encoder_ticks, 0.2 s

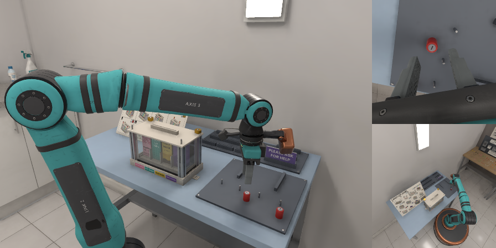R joints 53 -17 120 1 77 18, 310 -327 920, 1 1 -100, 95 32 1, 42. Base. Camera -402 -427 1377, 85 37 -37, 40 -92 -1
2651,1850,3415,2055,2928,2258,42,0,0,2048

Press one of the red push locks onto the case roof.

2657,1856,3434,2050,2900,2252,42,0,0,2048
